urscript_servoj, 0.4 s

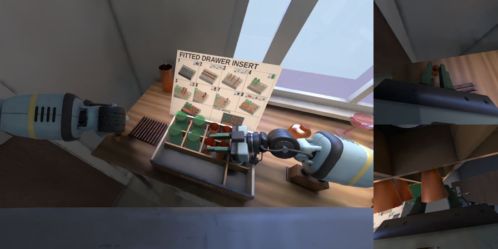R joints 80 62 -76 126 -86 21 -32, 424 -93 88, 24 87 -42, -96 27 1, 43. L joints 125 46 -119 119 46 -94 -51, 520 323 73, 46 53 -71, 75 -66 0, 18. Torso joints 396. Base. Head 0 52. Camera 193 0 493, 62 0 -79, 0 -100 0
servoj([1.3926, 1.0904, -1.3349, 2.2006, -1.5017, 0.3748, -0.5625]) # right
rq_move(156) # right
servoj([2.1750, 0.8044, -2.0696, 2.0835, 0.7978, -1.6472, -0.8988]) # left
rq_move(214) # left
set_torso([0.396])
set_base([0.000, 0.000, 0.0000])
set_head([-0.0014, 0.9061])

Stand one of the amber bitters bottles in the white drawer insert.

servoj([1.3952, 1.0936, -1.3319, 2.2032, -1.4998, 0.3794, -0.5607]) # right
rq_move(133) # right
servoj([2.1777, 0.8027, -2.0663, 2.0853, 0.8012, -1.6503, -0.8986]) # left
rq_move(254) # left
set_base([0.000, 0.000, -0.0001])
